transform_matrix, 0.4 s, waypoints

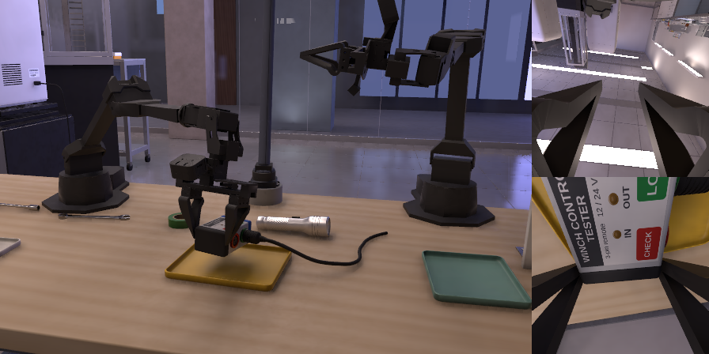R 469 -55 77, 21 -9 -97, 39 92 0, 65. L 391 110 392, -17 -98 12, 98 -18 -6, 36. Camera 1285 108 395, -97 -8 -25, -8 100 1
right matrix: -0.898 0.388 0.207 0.469 0.377 0.922 -0.091 -0.055 -0.226 -0.004 -0.974 0.077; gripper: 0.065
left matrix: -0.077 0.982 -0.170 0.391 -0.106 -0.178 -0.978 0.110 -0.991 -0.058 0.117 0.392; gripper: 0.036

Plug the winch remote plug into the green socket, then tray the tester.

right matrix: -0.897 0.385 0.215 0.470 0.376 0.923 -0.085 -0.053 -0.231 0.004 -0.973 0.073; gripper: 0.059
left matrix: -0.077 0.982 -0.170 0.391 -0.106 -0.178 -0.978 0.111 -0.991 -0.057 0.118 0.392
